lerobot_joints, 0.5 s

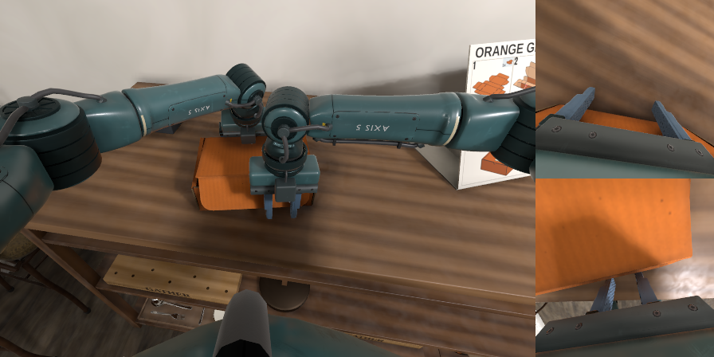R joints 86 25 -93 102 -93 87 79, 420 -53 42, -1 0 -100, -3 -100 0, 36. L joints 86 2 -96 52 -108 68 55, 646 4 33, 39 -1 -92, -1 -100 0, 100. Torso joints 333. Base. Head -4 45. Camera 111 -6 443, 70 -5 -71, -7 -100 0
{"right_j1.pos": 86.4, "right_j2.pos": 24.9, "right_j3.pos": -92.5, "right_j4.pos": 102.4, "right_j5.pos": -93.4, "right_j6.pos": 86.9, "right_j7.pos": 79.2, "right_grip.pos": 32, "left_j1.pos": 86.0, "left_j2.pos": 2.3, "left_j3.pos": -96.2, "left_j4.pos": 52.4, "left_j5.pos": -107.7, "left_j6.pos": 68.3, "left_j7.pos": 54.5, "left_grip.pos": 91, "t1.pos": 332.9, "forward.pos": 0.0, "left.pos": 0.0, "turn_left.pos": 0.0, "pan.pos": -3.9, "tilt.pos": 45.0}

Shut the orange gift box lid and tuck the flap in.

{"right_j1.pos": 90.9, "right_j2.pos": 23.7, "right_j3.pos": -88.8, "right_j4.pos": 96.7, "right_j5.pos": -88.7, "right_j6.pos": 91.4, "right_j7.pos": 75.0, "right_grip.pos": 32, "left_j1.pos": 87.9, "left_j2.pos": 3.5, "left_j3.pos": -95.3, "left_j4.pos": 55.4, "left_j5.pos": -106.3, "left_j6.pos": 71.0, "left_j7.pos": 54.8, "left_grip.pos": 91, "t1.pos": 333.0, "forward.pos": 0.0, "left.pos": 0.0, "turn_left.pos": 0.0, "pan.pos": -3.9, "tilt.pos": 45.0}
